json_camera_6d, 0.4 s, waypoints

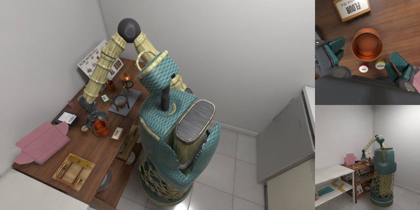R -419 129 1156, 2 62 78, -79 49 -37, 112. Base. Camera 1091, -1 -62 -78
{"arm": {"position": [-0.419, 0.129, 1.156], "rotation": [0.609, 0.613, -0.504, -0.793, 0.488, -0.365], "gripper": 0.112}, "base": [0.000, 0.000, 0.000]}

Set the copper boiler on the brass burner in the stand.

{"arm": {"position": [-0.418, 0.162, 1.200], "rotation": [0.608, 0.613, -0.504, -0.793, 0.487, -0.365], "gripper": 0.112}, "base": [0.000, 0.000, 0.000]}
